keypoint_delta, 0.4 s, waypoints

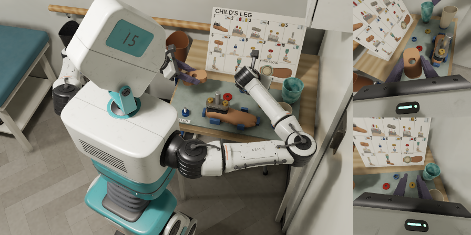R 260 1080 990, 36 71 61, 86 -1 -51, 32. L -5 1140 1079, 72 68 15, 20 0 -98, 56. Base. Camera 1285, -6 80 60, 100 7 0

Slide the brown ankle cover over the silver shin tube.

R500500500 L567439444474501441528501431 B500500500
